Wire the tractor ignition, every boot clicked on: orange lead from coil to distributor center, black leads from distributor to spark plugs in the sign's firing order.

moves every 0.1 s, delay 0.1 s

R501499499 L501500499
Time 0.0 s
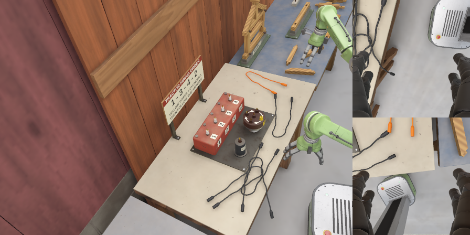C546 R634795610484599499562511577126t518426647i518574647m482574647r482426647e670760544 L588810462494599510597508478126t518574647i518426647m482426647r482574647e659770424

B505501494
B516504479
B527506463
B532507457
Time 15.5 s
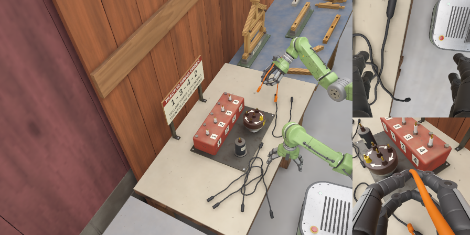C546 R572810590430563466457501590000t519495647i518507647m482505644r482495643e655802549 L574839476495599511594508466126t518574647i518426647m482426647r482574647e639798429

R510514544509502484500
R509516540509503484500
R507517535509505485500
R504519527508507485500
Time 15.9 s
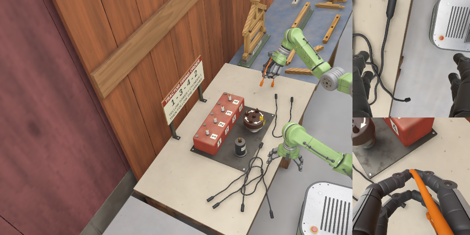C546 R577818609447581476460501592000t519495647i518507647m482505644r482495643e649794561 L574839476495599511594508466126t518574647i518426647m482426647r482574647e639798429

R502518517507508485500
R499518508507509485500
R496518503505511486500
R494519500504512487500
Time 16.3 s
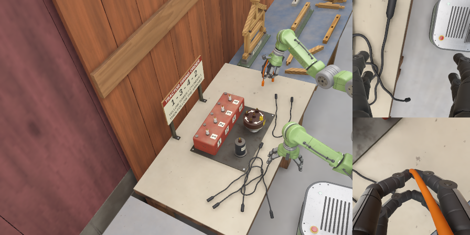C546 R579827617465593489472501596000t519495647i518507647m482505644r482495643e643793564 L574839476495599510594508466126t518574647i518426647m482426647r482574647e639798429

R493519500503513488500
R493521501502514489500
R492520502502515490500
R491521502501515490500
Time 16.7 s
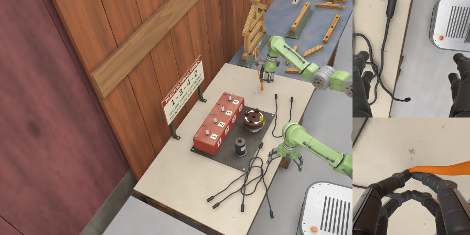C546 R576836618481598496493502600000t519495647i518507647m482505644r482495643e638793564 L574839476495599511594508466126t518574647i518426647m482426647r482574647e639798429

R490521501501514490500
R491521501501513490500
R491521501501512491500t500528481i500461471
R493514501501509494500t500525484i500465475m500473482r500527482
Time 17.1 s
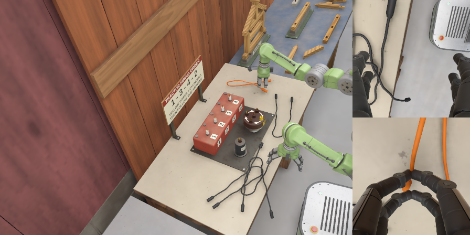C546 R572846620496600499514501599000t519496646i518505646m482505644r482495643e630790566 L574839476495599511594508466126t518574647i518426647m482426647r482574647e639798429

R497506500501504498500t500509493i500483489m500488493r500511493
Rt500490499i500506498m500508501r500491501
Rt500484500i500515500m500516503r500484503
Rt500485501i500516501
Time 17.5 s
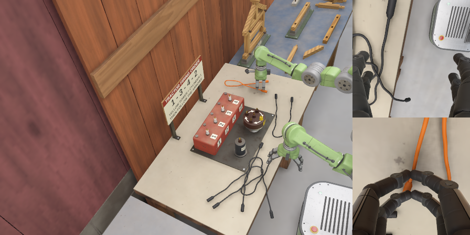C546 R571849620500600500520500598000t519491645i518506644m482507644r482492643e626788567 L574839476495599511594508466126t518574647i518426647m482426647r482574647e639798429

Rt500491501i500512502
hold
hold
R501498499
